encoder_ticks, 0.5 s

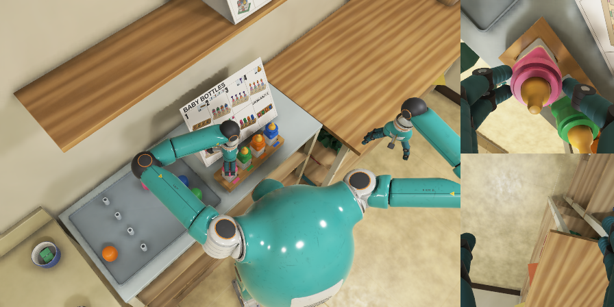R joints 84 146 -58 135 128 -95 -26, 151 -429 281, 0 0 -100, 75 66 0, 126, tips 0 -75 146, 12 74 147, -12 74 147. L joints 93 53 -73 121 -83 87 69, 349 90 132, -1 -1 -100, 95 -31 -1, 51, tips 0 34 145, 12 -33 147, -12 -33 147. Torso joints 487. Base. Camera -305 346 1453, 46 -18 -87, -34 -94 2
3006,3707,1389,3589,3504,962,1750,126,0,-75,146,12,74,147,-12,74,147,3109,2650,1216,3419,1104,3035,2832,51,0,34,145,12,-33,147,-12,-33,147,487,0,0,2048

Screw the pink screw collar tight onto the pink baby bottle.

3007,3708,1390,3589,3505,962,1749,126,0,-75,146,12,74,147,-12,74,147,3114,2652,1212,3420,1106,3032,2838,31,0,18,142,12,-21,144,-12,-21,144,486,0,0,2048
